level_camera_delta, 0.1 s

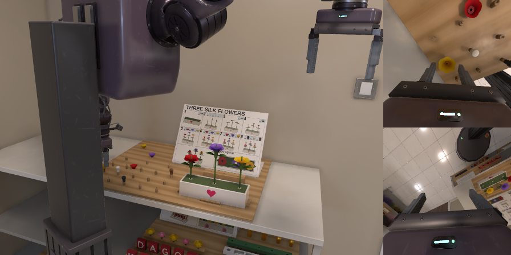R 312 65 661, 0 100 0, -70 0 71, 110. L -378 559 1278, 0 100 0, 60 0 -80, 56. Base. Camera 622, 1 29 96, 100 -3 0

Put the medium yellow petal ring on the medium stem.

R500500500 L500511500500500500500 B500500500
